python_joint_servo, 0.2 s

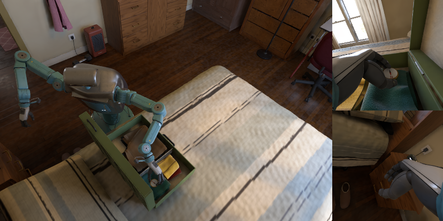R joints 57 120 -32 141 83 -44 46, 472 -376 90, -6 0 -100, 100 0 -6, 36, tips 15 21 124, 21 72 125, 4 72 125. L joints 149 74 -133 91 38 -56 123, 707 591 92, 57 3 -82, -25 -95 -21, 41, tips 15 -18 125, 21 -71 125, 4 -76 125. Torso joints 7. Base. Camera 1150 653 1409, -61 -6 -79, -19 98 7
right.servo_j([0.994, 2.097, -0.558, 2.460, 1.442, -0.771, 0.804])
right.gripper.move(0.036)
right.move_thumb(0.015, 0.021, 0.124)
right.move_index(0.021, 0.072, 0.125)
right.move_middle(0.004, 0.072, 0.125)
left.servo_j([2.596, 1.289, -2.315, 1.585, 0.667, -0.970, 2.144])
left.gripper.move(0.041)
left.move_thumb(0.015, -0.018, 0.125)
left.move_index(0.021, -0.071, 0.125)
left.move_middle(0.004, -0.076, 0.125)
torso.move(0.007)
base.move(0.000, 0.000, 0.000)

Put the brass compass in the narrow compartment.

right.gripper.move(0.037)
right.move_thumb(0.015, 0.020, 0.125)
right.move_middle(0.005, 0.072, 0.125)
left.servo_j([2.593, 1.288, -2.312, 1.584, 0.669, -0.973, 2.141])
left.gripper.move(0.026)
left.move_thumb(0.016, -0.034, 0.122)
left.move_index(0.021, -0.065, 0.124)
left.move_middle(0.004, -0.066, 0.122)
